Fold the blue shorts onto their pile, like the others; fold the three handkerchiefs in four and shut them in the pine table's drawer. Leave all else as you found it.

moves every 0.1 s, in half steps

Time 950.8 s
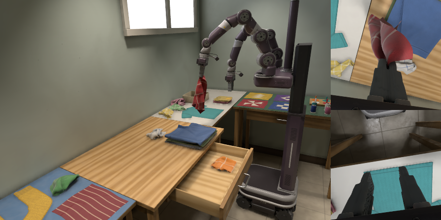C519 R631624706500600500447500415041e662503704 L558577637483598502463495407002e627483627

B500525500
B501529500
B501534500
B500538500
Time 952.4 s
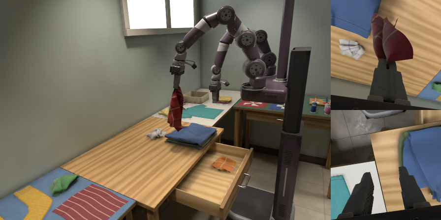C519 R583624632500600500447500415041e613503630 L510577564483598502463496407002e578483553

B501570500
B501570500
B500570500
B500570500
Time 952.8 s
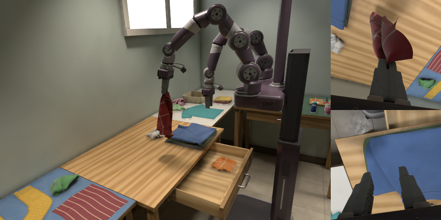C519 R564624603500600500447500415041e597503604 L491577534483599502463496407002e562483528

B501569499
B501567499
B501565500
B501564500
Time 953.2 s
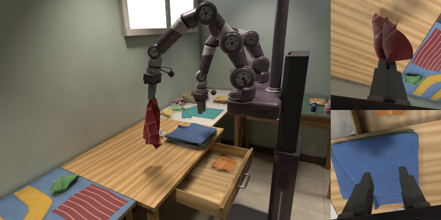C519 R548624579500600500447500415041e580503580 L475577510483598502463496407002e545483503

B501562500
B500558500
B500555500
B501552500
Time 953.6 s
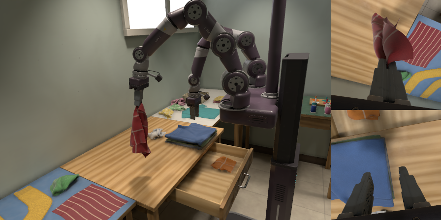C519 R534623558500600500447500415041e566503558 L461577489483598502463496407002e531483481

B501549500
B501545500
B500540500
B500536500
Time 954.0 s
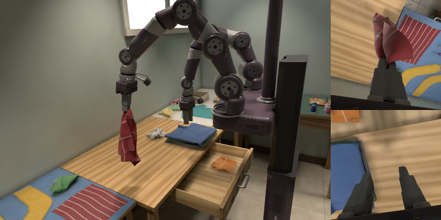C519 R523624542500600500447500415041e555503541 L450577473483599502463496407002e520483465

B500532500
B501527500
B501523500
B500518500
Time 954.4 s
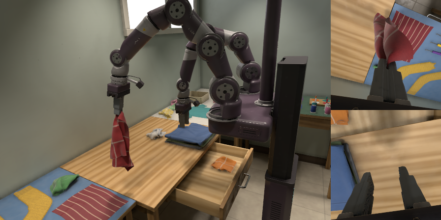C519 R517624532500600500447500415041e548503531 L444577464483598502463496407002e513483455

B500513499
B500507500
hold
hold
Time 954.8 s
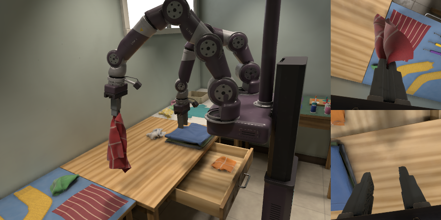C519 R516623530500600500447500415041e546503528 L443577461483598502463496407002e511483451

hold
hold
hold
hold
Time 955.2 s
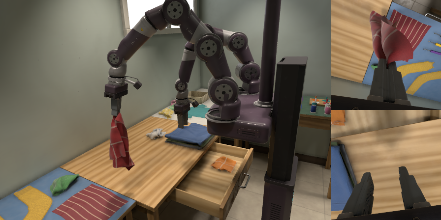C519 R516624530500600500447500415041e546503528 L443577462483598502463496407002e511483451

hold
hold
hold
hold
